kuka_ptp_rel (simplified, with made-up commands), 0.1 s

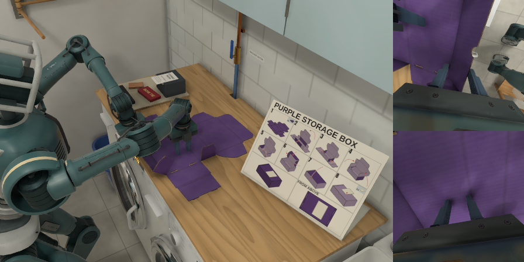R joints 100 2 -117 53 -65 75 -48, 577 -30 15, 1 1 -100, 100 5 1, 36. L joints 116 19 -115 111 -85 68 1, 422 42 58, 22 2 -97, -97 -5 -22, 47. Torso joints 339. Base. Camera 90 -1045 980, 38 70 -61, 88 -48 0

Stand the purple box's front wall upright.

R: PTP_REL {A1 -0.02, A2 -0.04, A3 0.00, A4 -0.07, A5 0.01, A6 0.03, A7 -0.02}
R: GRIP(36.3)
L: PTP_REL {A1 -1.65, A2 1.51, A3 1.30, A4 -2.71, A5 2.49, A6 -0.51, A7 -4.55}
L: GRIP(41.5)
